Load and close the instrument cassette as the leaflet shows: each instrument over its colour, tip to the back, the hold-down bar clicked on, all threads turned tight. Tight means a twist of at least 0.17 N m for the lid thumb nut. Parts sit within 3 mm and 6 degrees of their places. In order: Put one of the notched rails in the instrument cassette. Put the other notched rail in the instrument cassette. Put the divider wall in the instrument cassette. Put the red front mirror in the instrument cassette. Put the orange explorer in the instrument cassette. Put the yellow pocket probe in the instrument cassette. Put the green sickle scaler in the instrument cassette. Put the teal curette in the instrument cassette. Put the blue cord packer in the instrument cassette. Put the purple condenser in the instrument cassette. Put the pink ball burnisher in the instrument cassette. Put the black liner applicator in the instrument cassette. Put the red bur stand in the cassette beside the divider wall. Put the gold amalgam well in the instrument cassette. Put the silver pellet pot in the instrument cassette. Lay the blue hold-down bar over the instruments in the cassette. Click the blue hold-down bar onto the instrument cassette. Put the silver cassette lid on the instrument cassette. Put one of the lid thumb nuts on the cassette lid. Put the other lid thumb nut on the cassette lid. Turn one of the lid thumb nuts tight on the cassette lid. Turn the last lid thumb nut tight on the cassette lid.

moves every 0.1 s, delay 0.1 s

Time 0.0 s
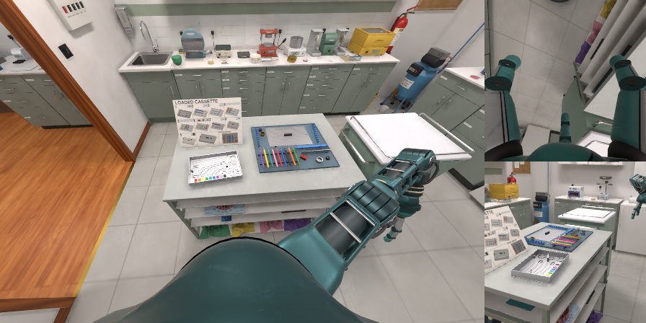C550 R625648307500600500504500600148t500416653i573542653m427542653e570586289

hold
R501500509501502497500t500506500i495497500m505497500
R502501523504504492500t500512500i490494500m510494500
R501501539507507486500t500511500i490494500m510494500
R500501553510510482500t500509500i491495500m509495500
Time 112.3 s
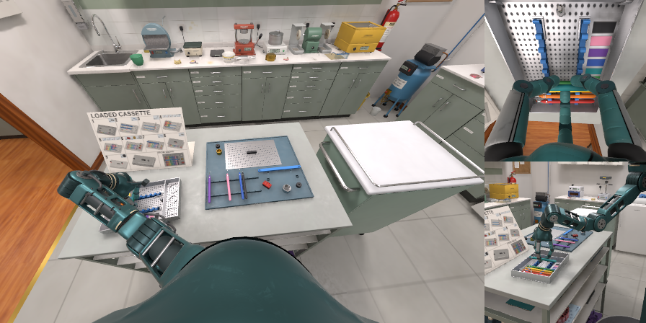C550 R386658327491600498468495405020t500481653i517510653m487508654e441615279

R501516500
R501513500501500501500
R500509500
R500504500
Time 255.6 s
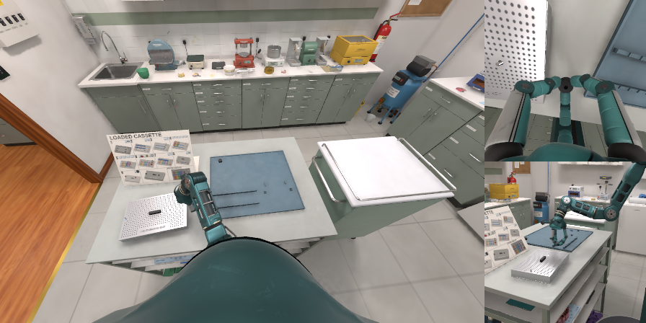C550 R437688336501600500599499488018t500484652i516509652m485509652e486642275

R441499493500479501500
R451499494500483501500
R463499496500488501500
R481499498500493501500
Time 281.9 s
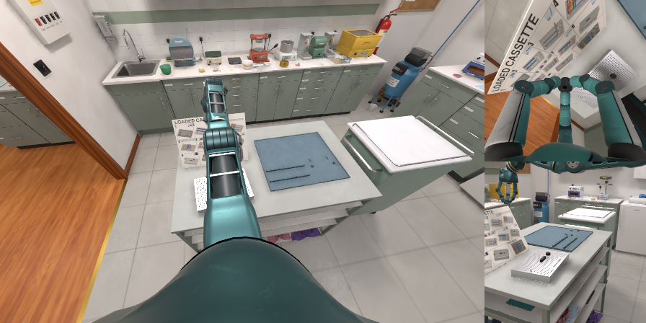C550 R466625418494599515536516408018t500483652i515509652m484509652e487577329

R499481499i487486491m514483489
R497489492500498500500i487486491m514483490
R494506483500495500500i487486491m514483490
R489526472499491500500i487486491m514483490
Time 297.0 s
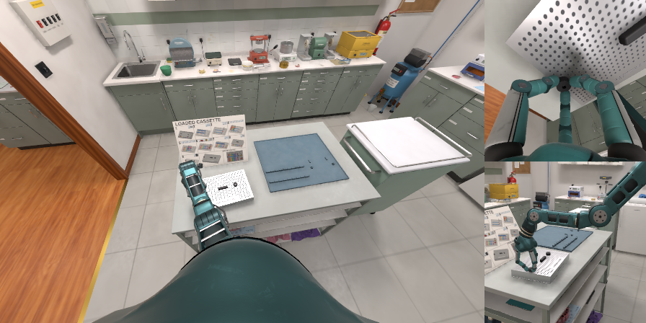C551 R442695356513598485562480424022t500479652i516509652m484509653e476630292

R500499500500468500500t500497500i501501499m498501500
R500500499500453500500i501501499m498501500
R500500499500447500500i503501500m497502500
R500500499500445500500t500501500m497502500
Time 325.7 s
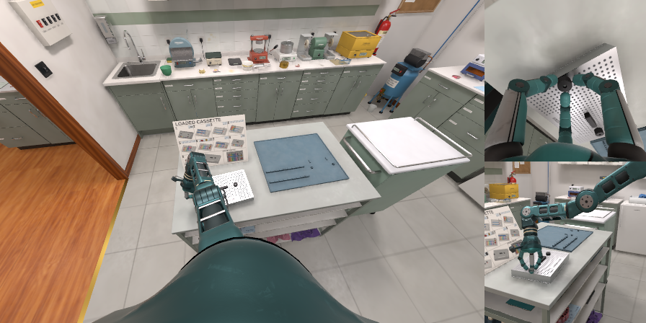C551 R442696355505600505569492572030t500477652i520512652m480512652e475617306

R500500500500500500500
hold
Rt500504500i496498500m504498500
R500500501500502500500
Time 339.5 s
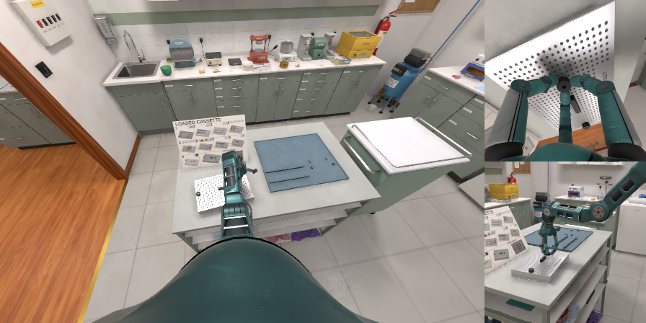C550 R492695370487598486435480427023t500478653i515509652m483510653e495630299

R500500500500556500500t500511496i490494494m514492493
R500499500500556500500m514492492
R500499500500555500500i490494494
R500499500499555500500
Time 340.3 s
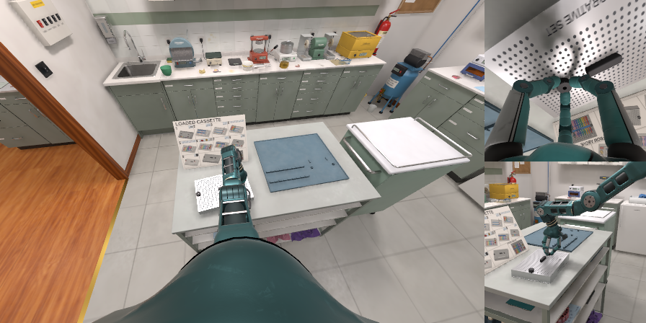C550 R492695369487598515434481572019t500482652i514508651m484509652e494619310

R501499500500556501500
R501499500500556502500
R501498499500556501500
R501499499500556501500
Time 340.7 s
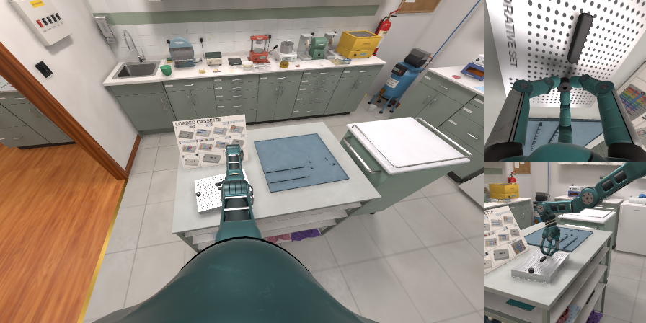C551 R492695369503598519509480598019t500482652i514508651m484509652e496617312

R501499500500556501500i489495494m514494493
R501498500501556501500i489495495m514494494
R501499500501556501500i489495495m514494494
R501499500501556501500i489495494m513494493
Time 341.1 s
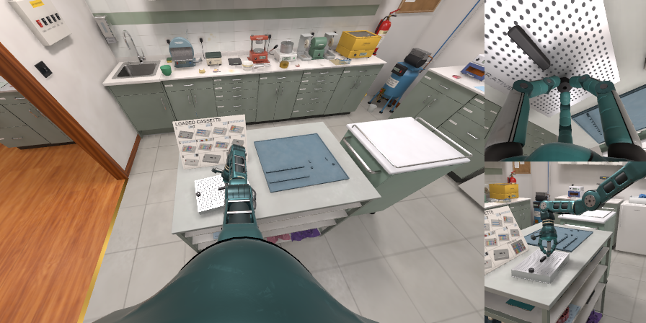C551 R492695369517598511579480558019t500482652i514508651m484509652e499620309

R501499499501556501500i489495494m513494493
R501499499501556501500i489495494m513495493
R500499500501556501500i489495494m513495493
R500499500501556500500i489495494m513495493
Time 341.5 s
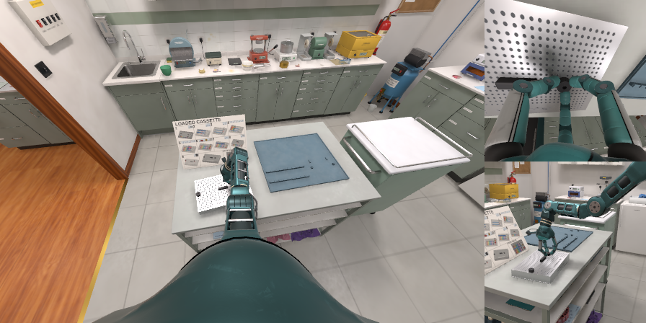C551 R492695369519598495596480480019t500481652i514508651m484509653e499626303

R500499499501556500500i490495495m513495493
R500499499501555500500i490495495m513495493
R500499500501552500500i490495495m513495494
R499498500502532500500i490495495m513495494
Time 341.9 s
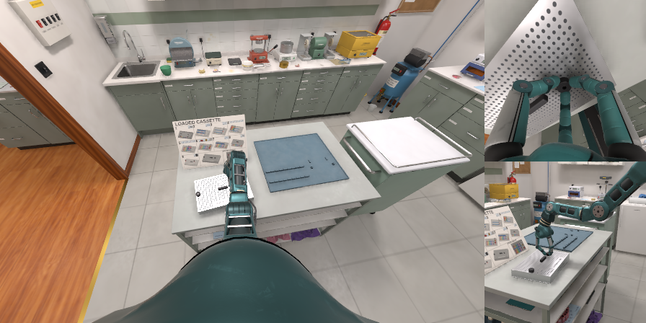C551 R492695369510598482549480415019t500481652i514508651m484509652e498630299

R499498500502511500500i490495495m514495493
Ri490495495m514495493
Ri490496495m514495493
Rt500507497i492497496m511496495
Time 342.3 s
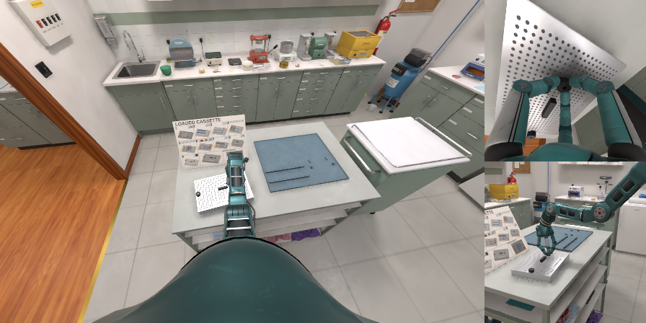C551 R492695370504598482523481405019t500481652i514508651m484509653e497631297

R498498500500499500500t500502499i497499499m504499499
R498497500500497500500t500499500i501500500m499500500
R498497500500492500500t500498500m499501500
R499498500500484500500t500498500i501501500m498501500
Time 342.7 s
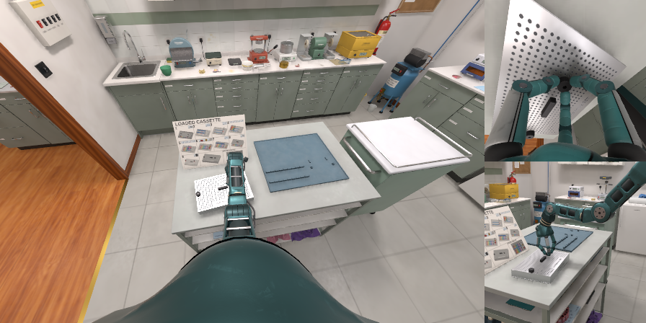C551 R492695370505598482527481406022t500480652i516509652m483510653e497631298

R499500499500468500500t500498500i501501499m498501500
R499500499500453500500t500498500i502501499m497501500
R499500499500447500500
R500500500500446500500
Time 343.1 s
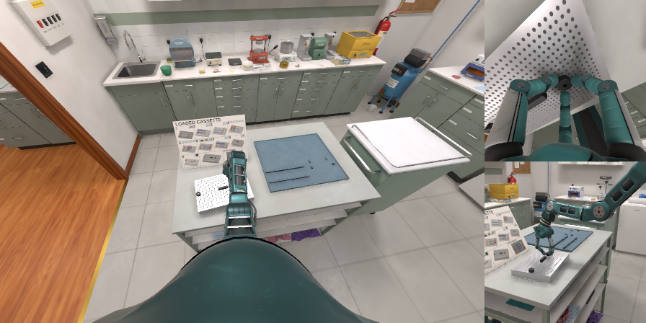C550 R492695370514598487572481433026t500478652i517510651m481511653e498630299

R500500499500445500500
R500500499500445501500m499501500
R500500499499446501500i502501501
R500499499499446500500
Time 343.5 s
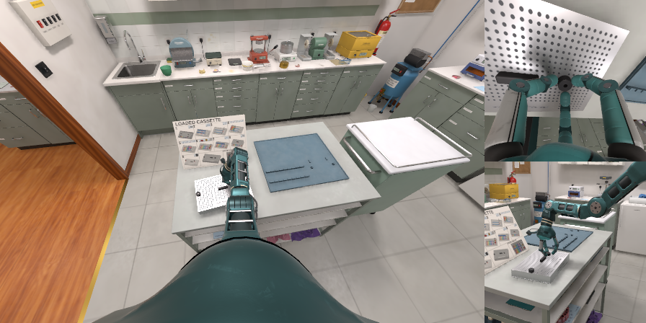C550 R492695369519598504597481517029t500477652i518511651m480512653e499625305

R500499499500445500500
R501500500500445500500t500499500
R501500500500446500500
R501499499500446500500
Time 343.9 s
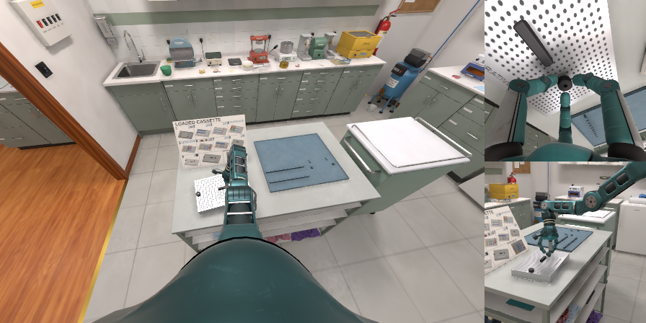C550 R492695369510598517552480583030t500476652i520511652m479512653e498619310

R501500499499445500500
R501500500499445500500
R500500500500446500500
R500499501500446499500
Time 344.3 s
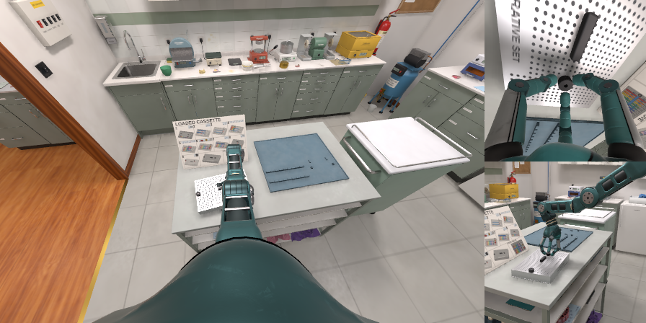C550 R492695369496598519484481597030t500476652i520511652m479512653e496616312

R500499501500445499500
R500500500500445500500
R501501500500446500500
R501500501500446500500
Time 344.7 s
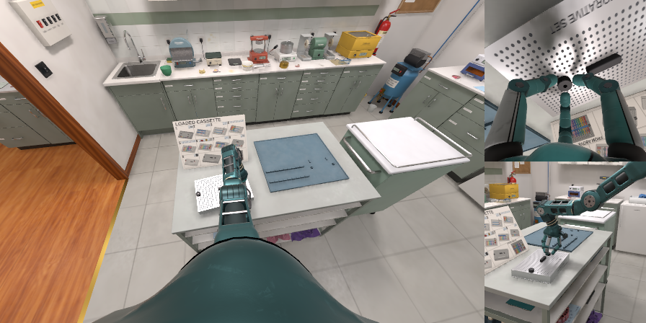C550 R492695370483598509413481545031t500476652i520511652m479512653e494621308

R500500501500446500500
R499500501501445500500
R499500501501445500500
R499500500501446500500
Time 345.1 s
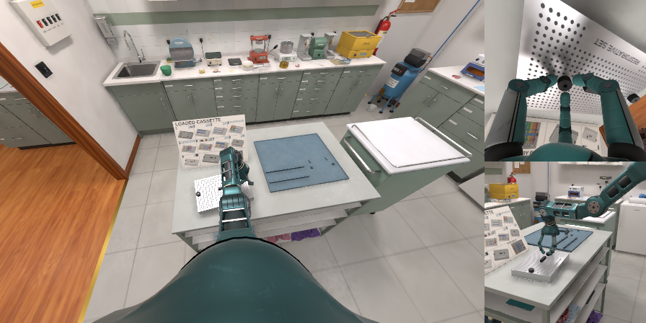C550 R492695370481598495405480476031t500476652i520511652m479512653e494625304

R500500500500446500500
R500501500500445500500
R499501501501446500500
R499501500501450500500
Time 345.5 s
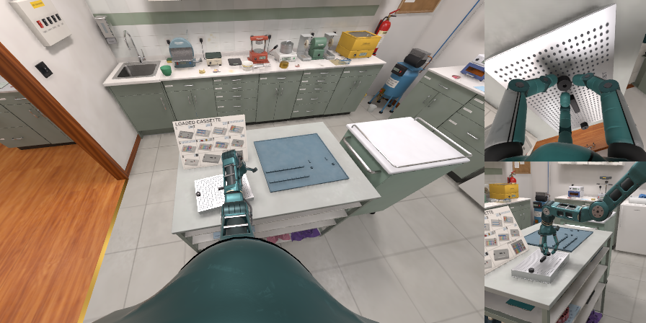C550 R492695370491598482454480414031t500476652i520511652m479512653e495629300

R500500501501469500500
R501500500501489500500
R501500499500498500500
hold
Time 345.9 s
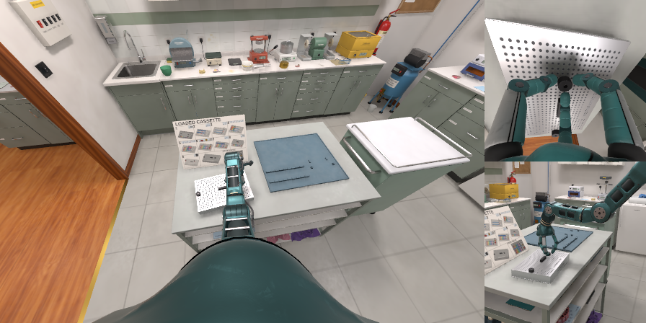C550 R492695370498598482489481402031t500476652i520511652m479512653e496631298

R500500500
Rt500502500i498499500m503498499
R500500500500501500500t500504500i497498500m505497499
R500500500500502500500
R500500500500505500500t500504500i496498500m504498500
R500500500500510500500t500504500i496498500m499500500
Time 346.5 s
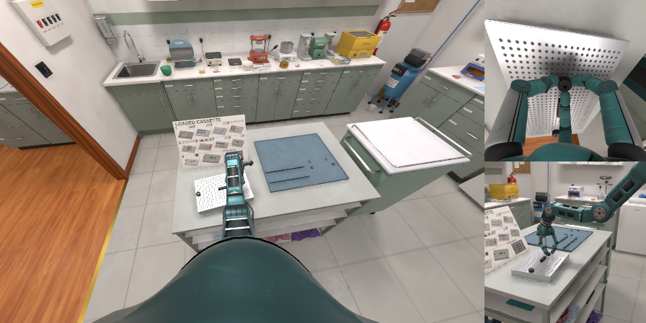C550 R492695370498598481487481403024t500480652i517510652m483510652e496631298

R501500499499527501500t500499500
R501501499499545500500t500502499i498499499m504498498
R501501498500553500500t500506497i494496496m509495496
R500500499500555500500t500511495i490494494m513492494
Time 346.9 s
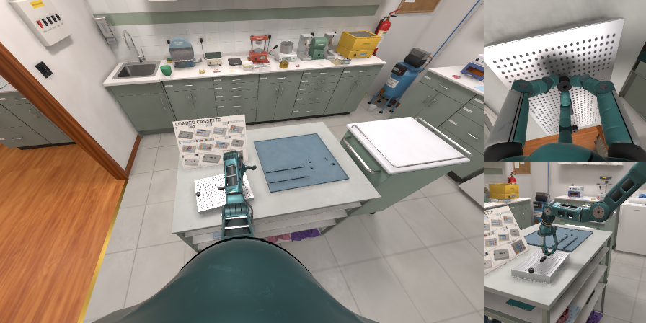C550 R492695370488598484443480420022t500480652i515509652m483510652e495630299

R500499499500556499500
R500499499500556499500i490494495
R500499499500555500500
R500499499500555500500
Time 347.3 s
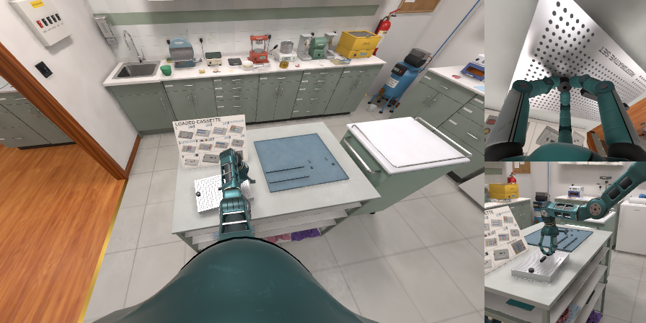C551 R492695369481598498402481490019t500482652i514508651m484509652e494625304

R500499499499555500500
R500499499499555500500
R500499499500555500500
R499498499500556500500
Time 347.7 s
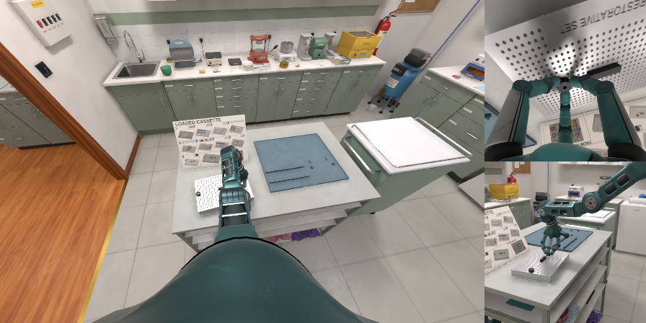C550 R492695369484598512420480557019t500482651i514508651m484509652e494621309

R499499499500556500500
R500499500500555501500
R500499500500555501500
R500499500500555501500
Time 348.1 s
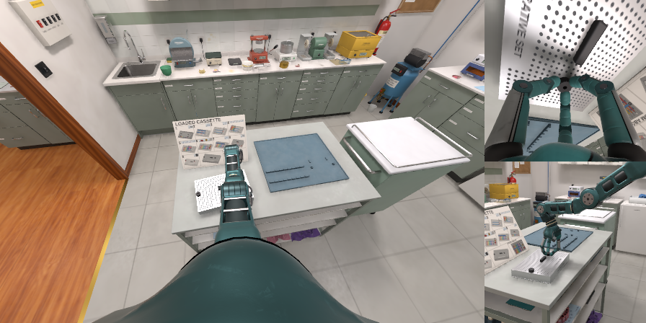C551 R491695369498598520490480597019t500482651i515508652m484509652e495617311

R500499500500555501500
R500499500500556500500
R500499500500556500500
R500499500501556501500
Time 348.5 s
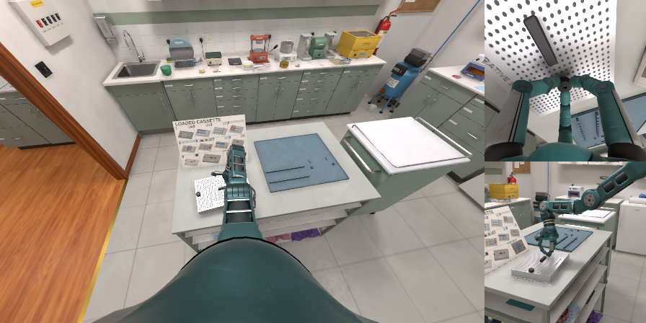C551 R491695369514598514565480573019t500482651i515508652m484509652e498619310

R500499500501556501500
R501499500501555500500
R501499500501556500500
R501499500501556500500
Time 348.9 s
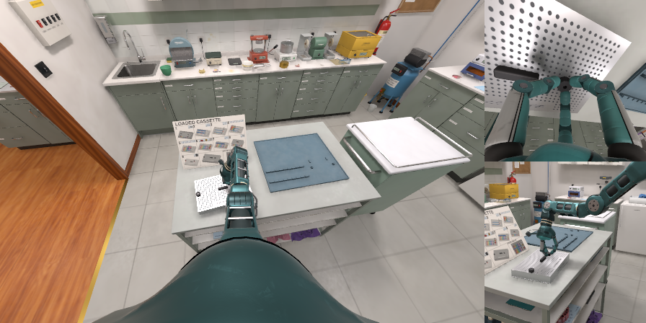C551 R491695369520598499598480501019t500482652i515509652m484509652e499625304

R501499500501556500500i490493494m511492494
R501499500501555499500i490493494m511492494
R501499499501555499500i490493494m511492494
R500498500502552499500i491493494m511492494
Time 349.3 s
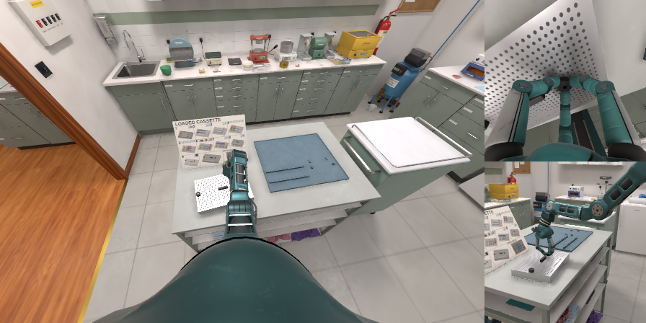C551 R492695369513598484566480428019t500481652i515508652m484509652e498629300

R500498500502533499500i491493494m511492494
Ri491493495m511492494
Rt500509497i491493495m511492494
Ri491493495m511492494
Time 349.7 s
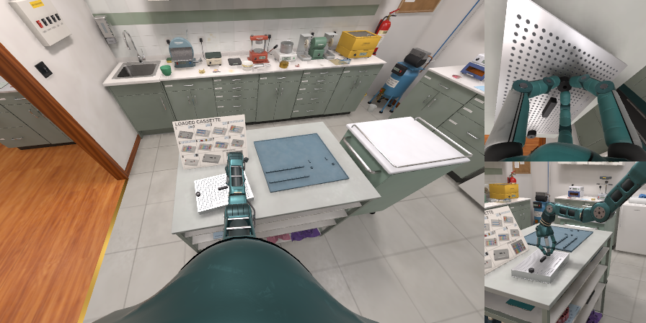C551 R492695370504598481523481405019t500481652i515508651m484509652e497631298

Rt500507497i493494496m508494495
Rt500502499i498498499m503498499
R499498500500497500500t500499499i501500500m499500500
R499498500500491500500t500499500m499501500
R499498499501483499500t500498500i501501500m498501500
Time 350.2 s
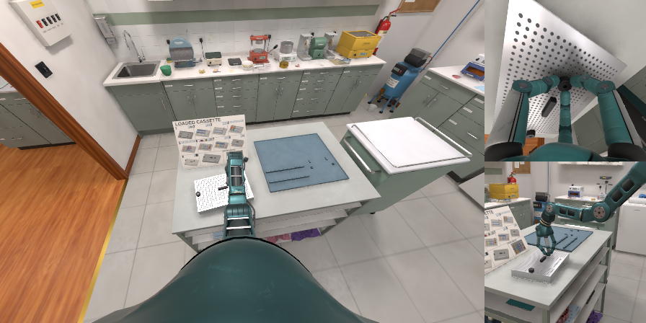C551 R491695370504598481526480405022t500480652i516509652m484509652e497631298

R499499499501468499500t500498500i501501500m498501500
R499500499500453500500i502501499m498501500
R500500500500447500500
R500500500500445501500
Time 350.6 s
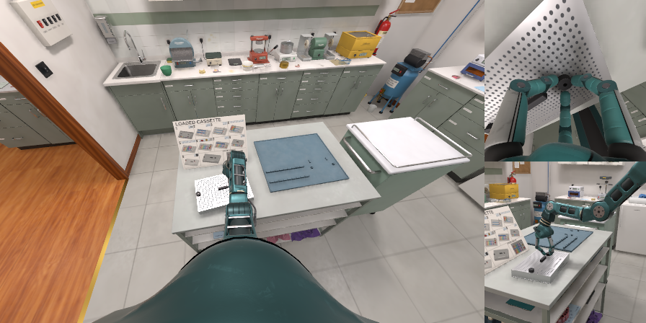C550 R491695369514598487572480433026t500478652i518510652m482511652e498630299

R500500500500445501500t500501500
R500499500500446500500t500500499i501501501m499501500
R500500499500446500500t500499500
R500500499500445500500i502501501m498501500
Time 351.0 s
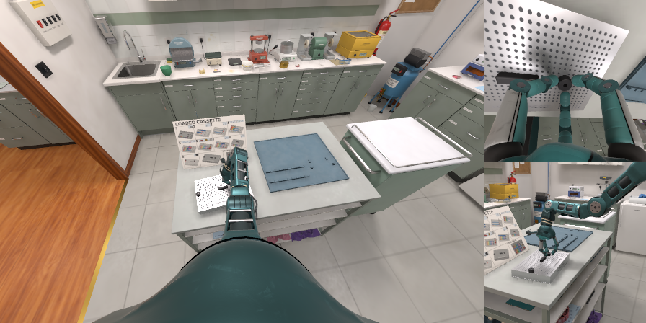C550 R491695369520598502598480507027t500478652i519511652m481511652e499626304

R501500499500445500500
R501499499499446500500
R501499499499446500500
R501500500500446500500
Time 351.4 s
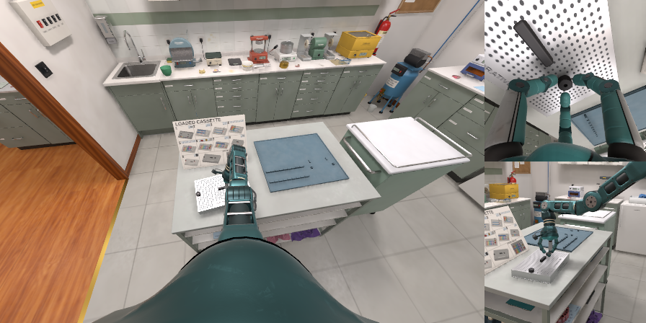C550 R492695369512598515561480577030t500477652i520512652m479512652e498621309

R501500500500445500500
R500499500500445500500
R500499500500446500500
R501500500500446499500
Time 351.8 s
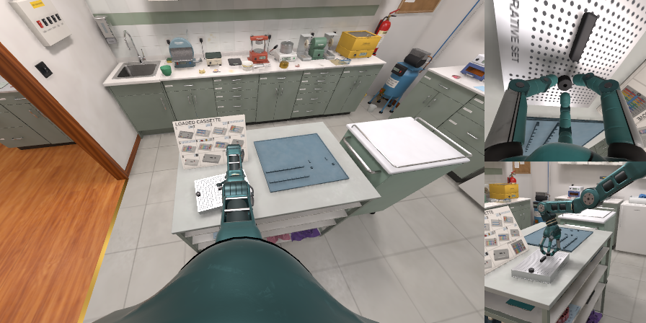C550 R492695369496598520484480597030t500477652i520512652m479512652e496617312

R501500500500445499500
R500500500500445499500
R500500501500446500500
R500501501500446500500
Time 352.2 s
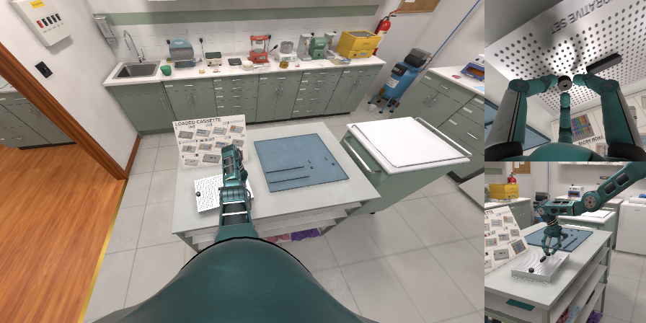C550 R492695369484598511418480554030t500477652i520512652m479512652e494620309

R500500501500445499500
R500500501500445499500
R499500501500446500500
R499500501501446500500
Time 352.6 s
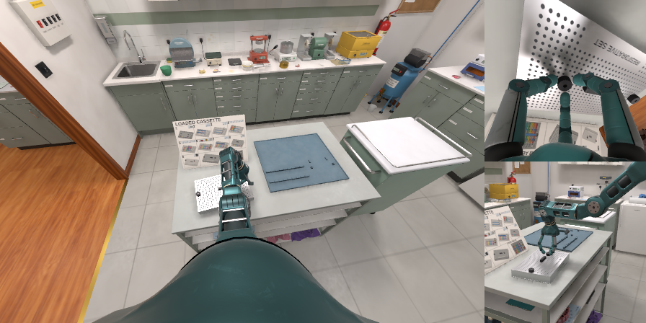C550 R492695370481598495405481476030t500477652i520512652m479512652e494625304

R500500500501446500500
R499500500500445500500
R499500500500445500500
R500501500500450500500
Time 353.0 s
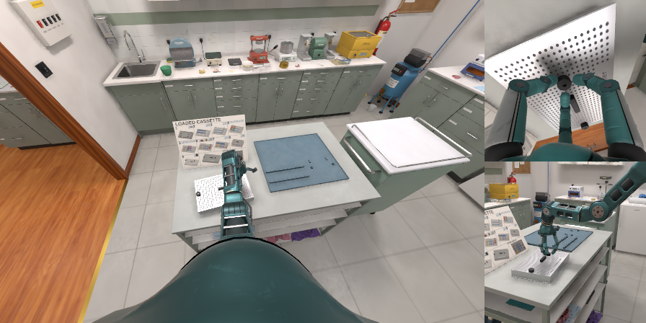C550 R491695370491598482453480414030t500477652i520512652m479512652e495630299

R501501501501469500500
R501500501501489501500
hold
R500500499
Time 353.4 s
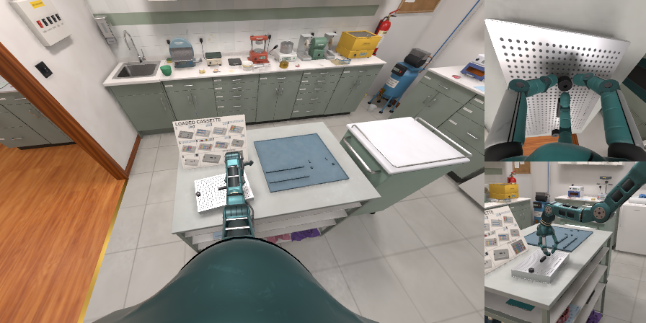C550 R492695370498598481489481402030t500477652i520512652m479512652e496631298

hold
hold
R499500499
hold
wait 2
